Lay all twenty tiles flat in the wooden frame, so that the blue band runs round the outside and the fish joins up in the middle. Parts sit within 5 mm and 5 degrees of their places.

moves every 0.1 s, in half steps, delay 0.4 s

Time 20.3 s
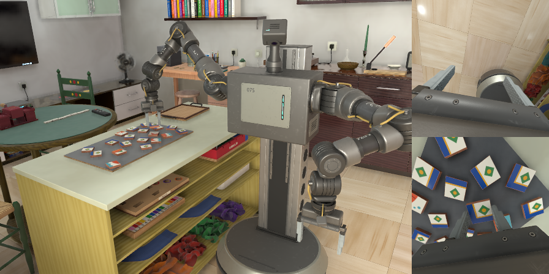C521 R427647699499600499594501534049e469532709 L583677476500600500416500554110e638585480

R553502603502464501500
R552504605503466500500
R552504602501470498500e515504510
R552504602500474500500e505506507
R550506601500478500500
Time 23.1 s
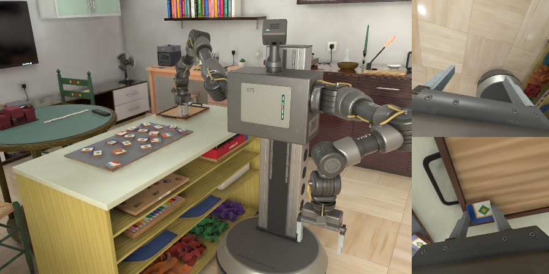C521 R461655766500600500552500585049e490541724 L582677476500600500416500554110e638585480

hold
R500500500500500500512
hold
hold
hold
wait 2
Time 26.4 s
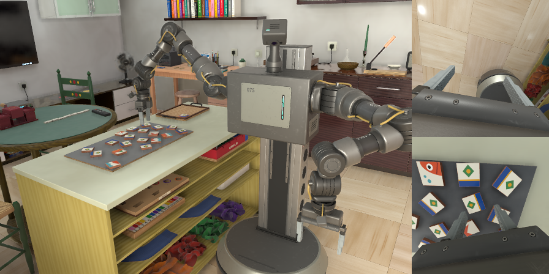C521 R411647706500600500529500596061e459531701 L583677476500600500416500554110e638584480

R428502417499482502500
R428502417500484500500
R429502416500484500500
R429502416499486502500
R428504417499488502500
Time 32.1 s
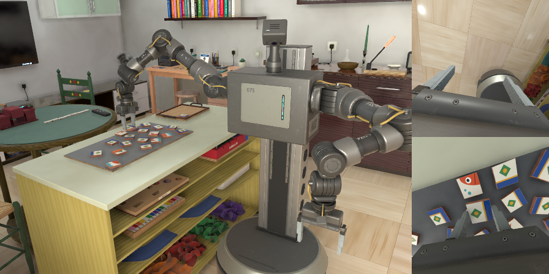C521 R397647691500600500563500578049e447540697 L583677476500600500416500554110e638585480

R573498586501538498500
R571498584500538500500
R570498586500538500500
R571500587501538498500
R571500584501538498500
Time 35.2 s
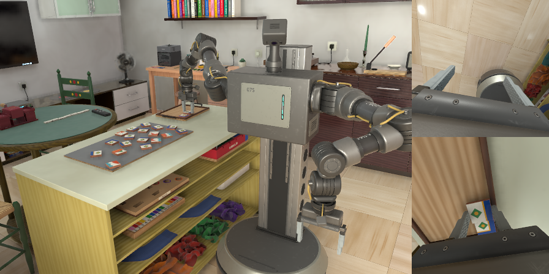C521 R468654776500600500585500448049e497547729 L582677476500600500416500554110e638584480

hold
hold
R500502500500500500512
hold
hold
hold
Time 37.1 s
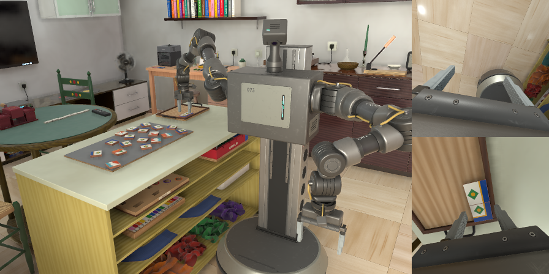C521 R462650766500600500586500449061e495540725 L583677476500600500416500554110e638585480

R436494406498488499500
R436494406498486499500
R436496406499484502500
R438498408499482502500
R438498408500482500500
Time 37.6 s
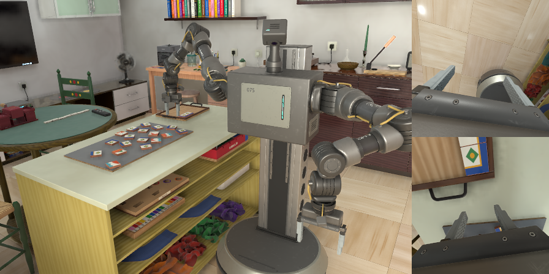C521 R446648742500600501590501456061e487533718 L583677476500600500416500554110e638585480

R438498408500480500500
R438498408500480500500
R438498408499478502500
R436500406499478502500
R436500406500478500500
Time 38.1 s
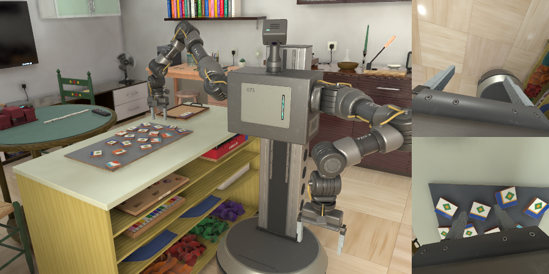C521 R429647717500600501595500469061e474531711 L583677476500600500416500554110e638585480

R438500408498480499500
R438500408498480499500
R436502406499480502500
R438502408499480502500
R438502408500480500500e441522443
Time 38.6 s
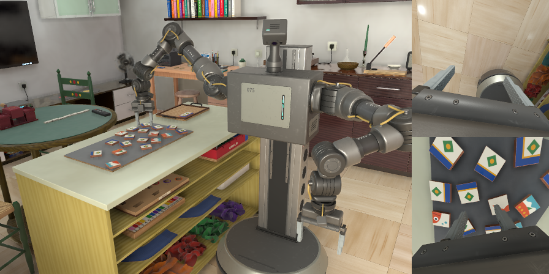C521 R413646693500600501599500488061e458533702 L583677476500600500416500554110e638585480

R438502408500482500500e441522436
R438504408499484502500e445526434
R436504406499484502500
R436504406499486502500
R436504406500488500500
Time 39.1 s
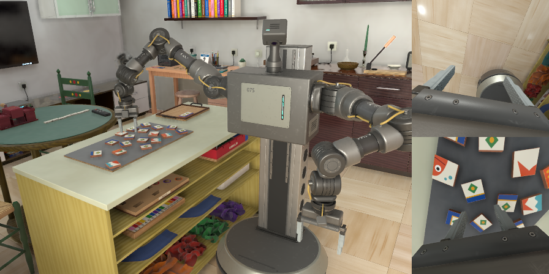C521 R396647668500600500600500507061e443539689 L583677476500600500416500554110e638584480

R440508409499490502500
R445510415499492502500
R453512427499494502500
R462514442499494502500
R474516462
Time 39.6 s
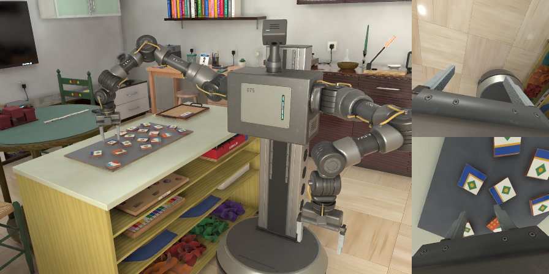C521 R380648644500600501598499520061e429545669 L582677476500600500416500554110e638585480

R485516480
R495510493500500500500
hold
hold
hold
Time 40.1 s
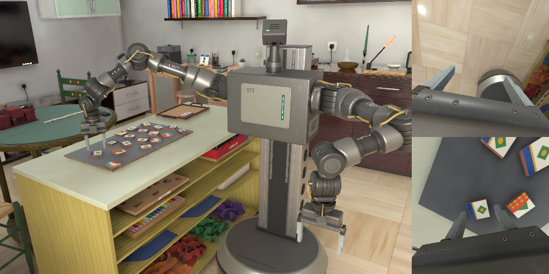C521 R369652627500600500597500525061e423552650 L582677476500600500416500554110e638585480

R500500500
R500502500
R500506500500498500500
R501512498
R501516498
R502516501
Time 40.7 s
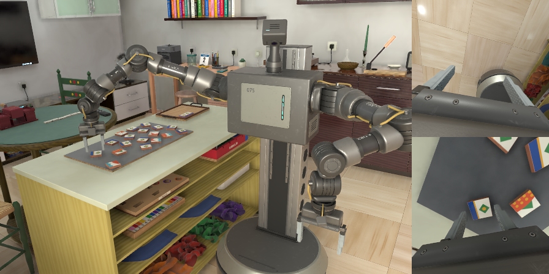C521 R368653626500600500597500525061e422553649 L583677476500600500416500554110e638585480

R500512503
R500506500
R500502500
R500500500
R500500500500500500460
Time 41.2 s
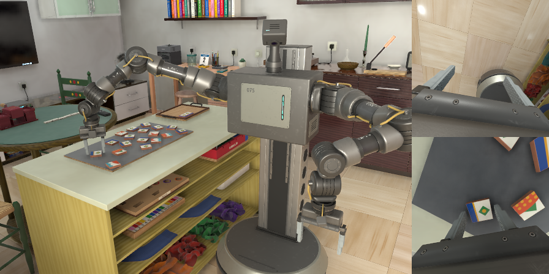C521 R368656626500600500597500526061e422555649 L582677476500600500416500554110e638585480

R500500500500500500460
R500500500500500500460
R500500500500500500460
R500500500500500500490
R500500500500500500490
R500500500500500500490
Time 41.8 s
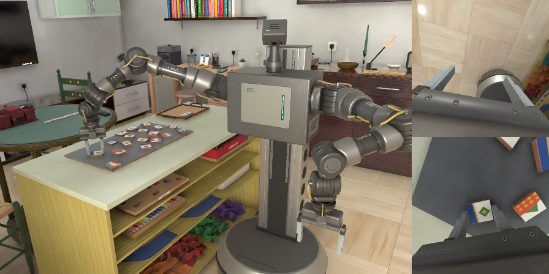C521 R368657626500600500597500526050e421555648 L582677476500600500416500554110e638585480

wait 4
R503488505
R506476512
R518470529500498500500
R530472552
R543476575500496500500e526464577
R550482588500496500500e533466587
R555486595500494500500e538472591
R557490596501492498500e541476586
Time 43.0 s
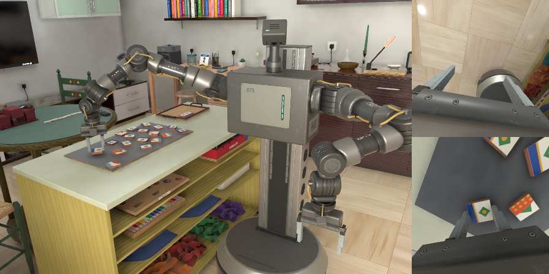C521 R370653629500600500596500526049e423552652 L582677476500600500416500554110e638585480

R554490596501490498500e544474576
R556492597501488498500e549470567
R557492599500486500500
R556492597500486500500
R554494599501484498500
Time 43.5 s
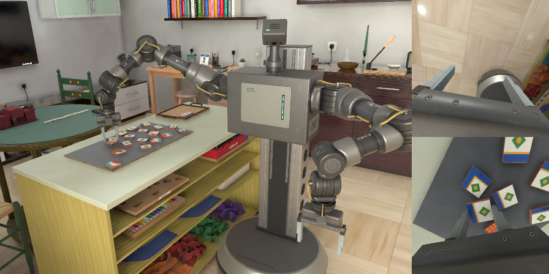C521 R382649651499600500595501531049e432544675 L582677476500600500416500554110e638585480

R556496600503482500500
R556496597502480501500
R556496597500480500500
R557496599501480498500
R556498600501478498500
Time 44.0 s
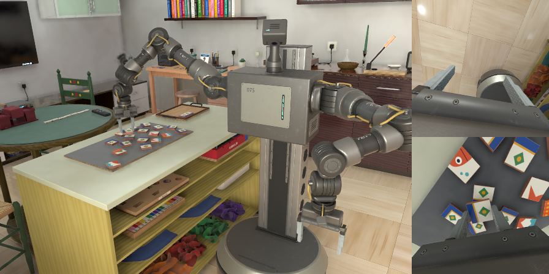C521 R397647676500600500590500543049e445537691 L583677476500600500416500554110e638585480

R556498597500478500500
R554498596500480500500
R556500597500480500500
R556500597501480498500
R556500597503480500500
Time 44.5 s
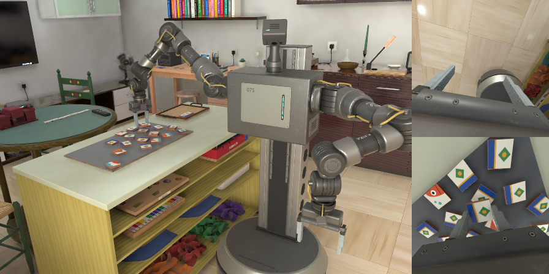C521 R411647702500600500581500559049e458532700 L583677476500600500416500554110e638585480

R554500599502482501500
R556502597500482500500
R557502599500484500500
R556504597500486500500
R554504596500488500500
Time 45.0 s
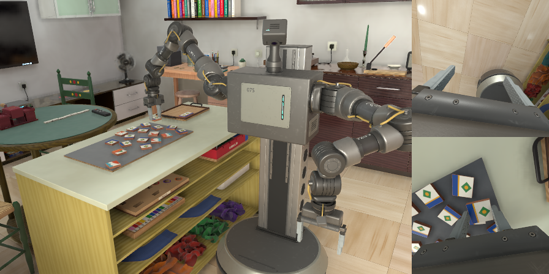C521 R426647728500600500568500573049e468531707 L582677476500600500416500554110e638585480

R552506595503490500500
R549508590503492500500
R543510575501494498500
R534512560500494500500
R525514540
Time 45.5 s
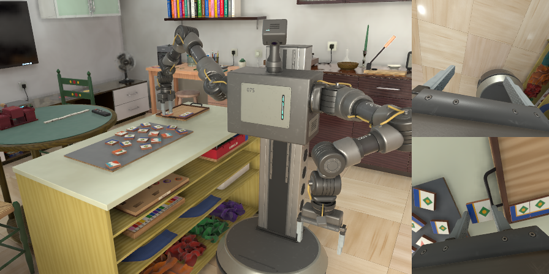C521 R440648753500600499558501582049e475535715 L583677476500600500416500554110e638585480

R513514523
R504510508
hold
hold
hold
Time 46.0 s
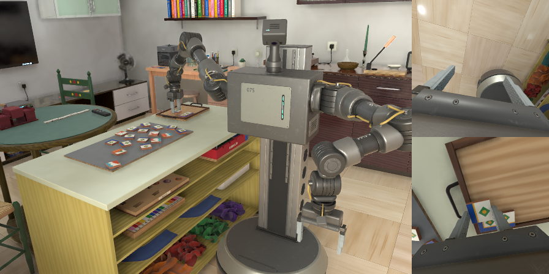C521 R450651771500600500553501585049e479543722 L583677476500600500416500554110e638585480

R500500500
R500504500
R500510500
R501514498
R501514498
R501512496
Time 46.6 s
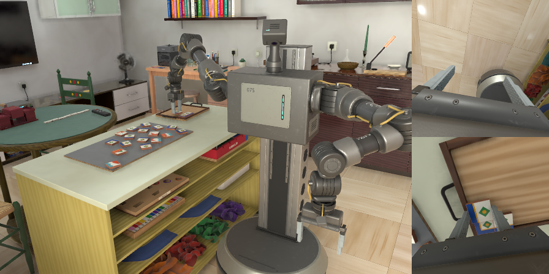C521 R451652772500600500553500585049e479545723 L583677476500600500416500554110e638585480

R501508496
R501504496
hold
hold
R498500499500500500512
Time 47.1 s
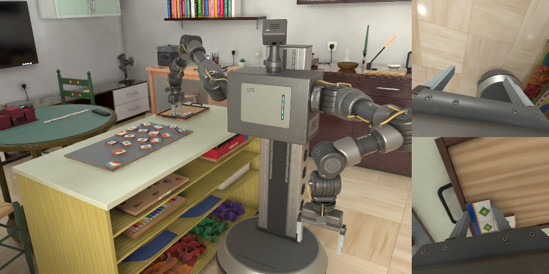C521 R451655772500600500553500585049e479546724 L582677476500600500416500554110e638585480

hold
hold
hold
hold
hold
R498488496
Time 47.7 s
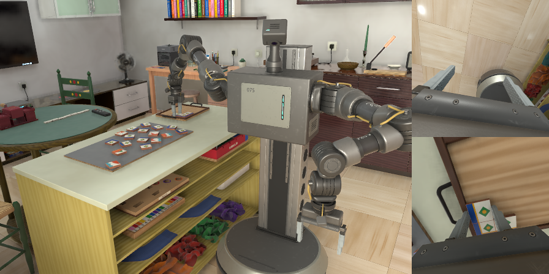C521 R451656772500600500553500585054e479547724 L583677476500600500416500554110e638585480

R493476489
R482472471
R470474451
R454478433
R444482420
R440488412
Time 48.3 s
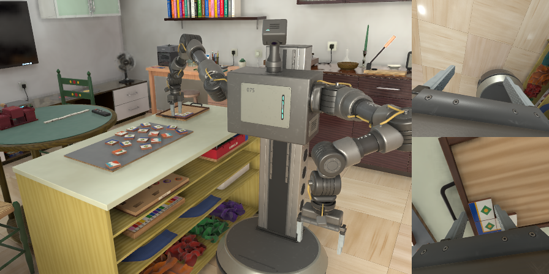C521 R450654771500600500553500585061e479545723 L583677476500600500416500554110e638585480

R440490409
R438492408
R438494408
R436496406
R438496408
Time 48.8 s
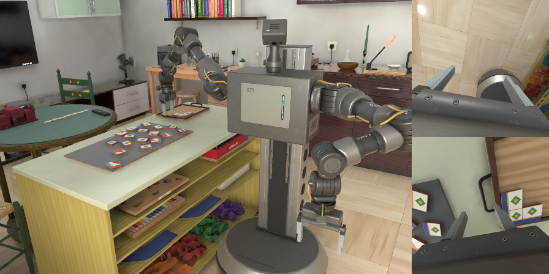C521 R438648753500600501553500585061e473536714 L582677476500600500416500554110e638585480

R438496408
R438498408
R438500408
R437500409
R437500409
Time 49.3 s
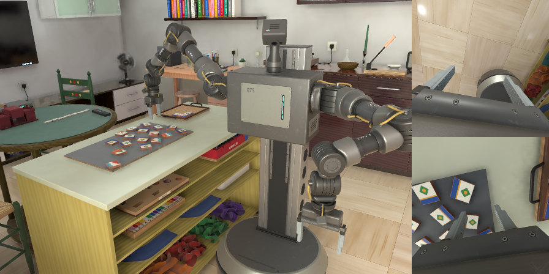C521 R422647728500600501553500585061e464531705 L582677476500600500416500554110e638585480

R436500406
R438504408
R438504408e451518456
R437506409e450520453
R438506408
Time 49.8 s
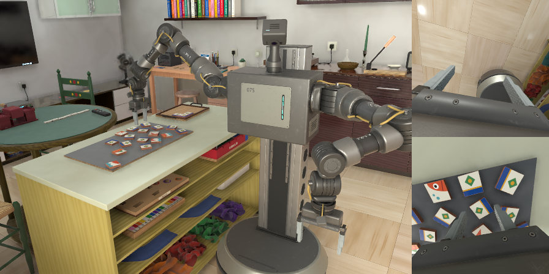C521 R406646704500600500553500585061e453532696 L582677476500600500416500554110e638585480

R440508412
R445510418
R452514429
R462516445
R476518466
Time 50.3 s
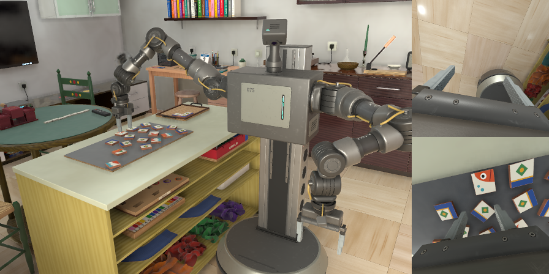C521 R389648680500600500553500585061e441537685 L583677476500600500416500554110e638584480

R486518482
R495512493
hold
hold
hold
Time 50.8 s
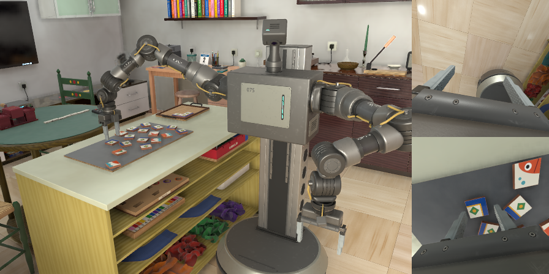C521 R378651664500600500553499585061e431545675 L582677476500600500416500554110e638584480

R501506498
R500512497
R501516498
R500516500
R500512500
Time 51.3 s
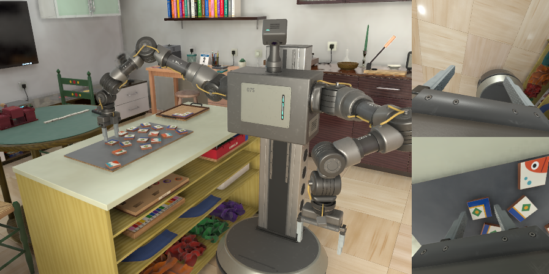C521 R378653663500600500553500585061e431546674 L583677476500600500416500554110e638584480

hold
R500502500
R500500500500500500460
R500500500500500500460
R500500500500500500460
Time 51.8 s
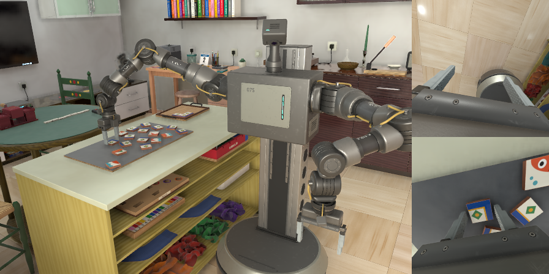C521 R378657662500600500553500585061e429549674 L582677476500600500416500554110e638584480

R502500501500500500460
R502500501500500500490
R500500500500500500490
R500500500500500500490
hold
hold
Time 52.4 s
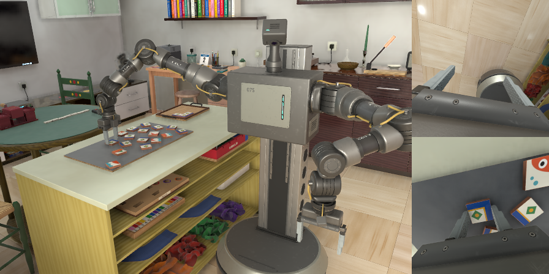C521 R378657662500600500553500585049e429549675 L583677476500600500416500554110e638584480

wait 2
R500486500
R500472500
R500458500
R500452500
R501460498
R502472501
hold
R500496500
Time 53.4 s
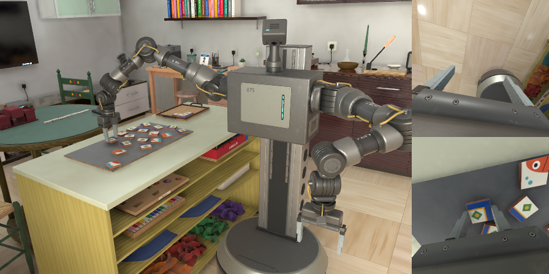C521 R378652663500600500553500585049e431546674 L582677476500600500416500554110e638584480

hold
hold
hold
B496500499
B484500498
B469500496
